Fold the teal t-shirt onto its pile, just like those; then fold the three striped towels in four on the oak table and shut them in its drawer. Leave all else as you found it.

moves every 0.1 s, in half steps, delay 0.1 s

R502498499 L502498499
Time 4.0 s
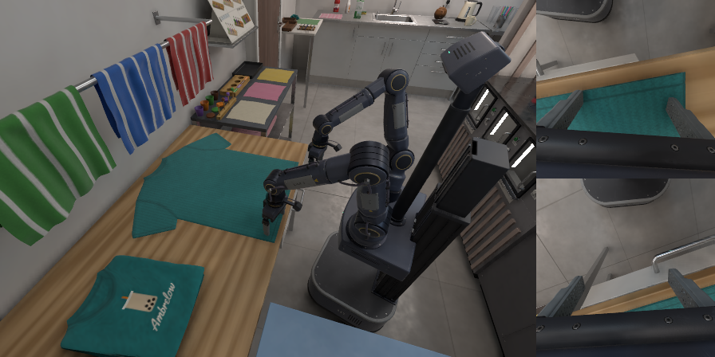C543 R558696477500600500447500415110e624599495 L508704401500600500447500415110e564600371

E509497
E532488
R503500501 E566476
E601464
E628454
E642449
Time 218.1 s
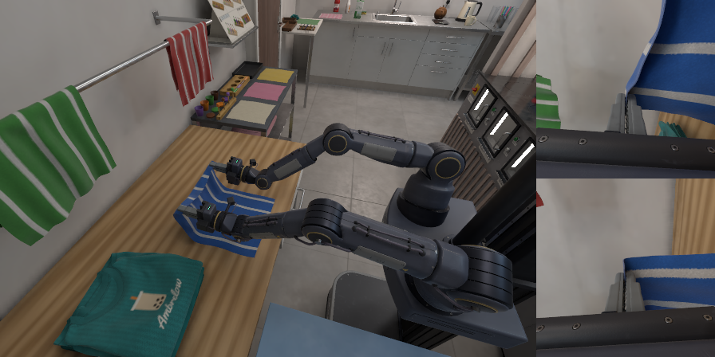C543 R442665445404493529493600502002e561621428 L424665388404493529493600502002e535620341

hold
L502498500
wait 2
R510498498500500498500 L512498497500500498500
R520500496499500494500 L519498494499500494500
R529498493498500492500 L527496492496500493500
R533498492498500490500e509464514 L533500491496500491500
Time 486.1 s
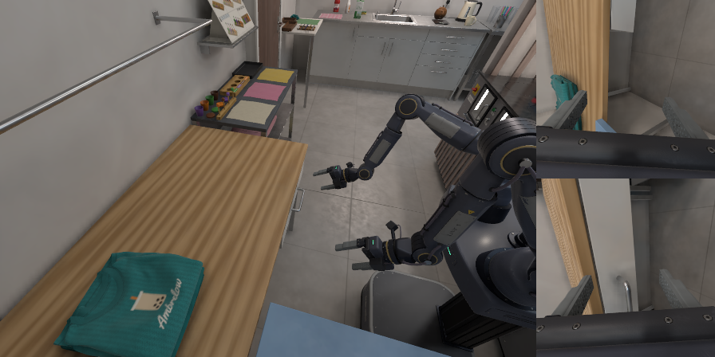C543 R565716473419552525550585485094e640614473 L562683352427564523562576481100e615568344

R550452486499500494500
R544452486499500494500
R538452487499500494500
R533456490499500494500
R527462492499500496500
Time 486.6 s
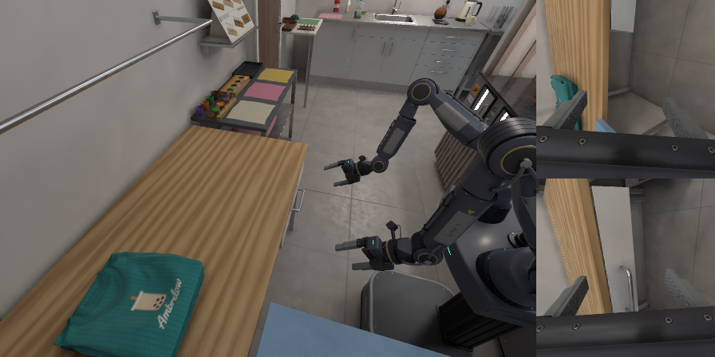C543 R576705470421557524554582483100e646599473 L562683352427564523562576481100e615568344

R518476496
hold
R502498500
hold
hold
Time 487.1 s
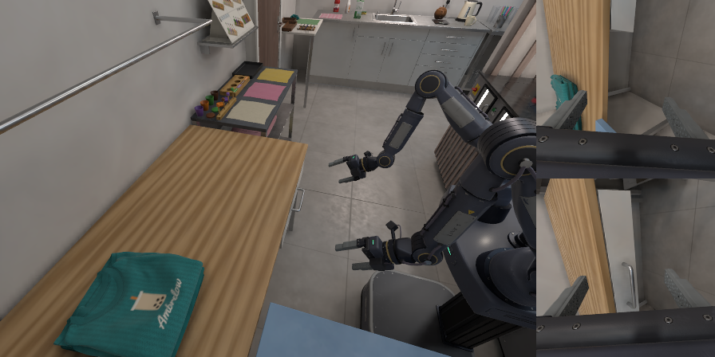C543 R580700470423558524556581483100e649592472 L562683352427564523562576481100e615568344

hold
hold
hold
hold
hold
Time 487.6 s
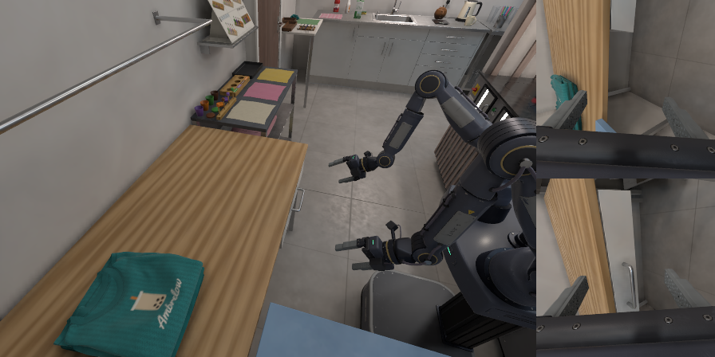C543 R580700470422558524556581483100e649592472 L562683352427564523562576481100e615568344

done
